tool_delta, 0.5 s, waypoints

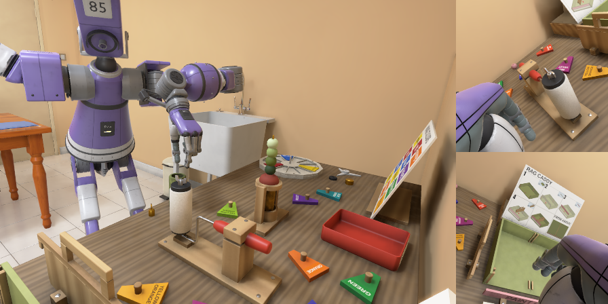R -485 0 479, 0 100 0, 55 0 -83, 96, tips 15 -12 123, 21 106 124, 4 106 125, -13 107 122. L -112 220 665, -5 100 -6, -66 1 75, 19, tips 15 -23 124, 15 -70 126, 6 -44 74, -10 -40 66. Base. Camera 1144, 1 27 96, 100 -5 0

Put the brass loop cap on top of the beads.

R500500500 L551548587498492513501t499500500i500501500m500500500r500500500 B500500500
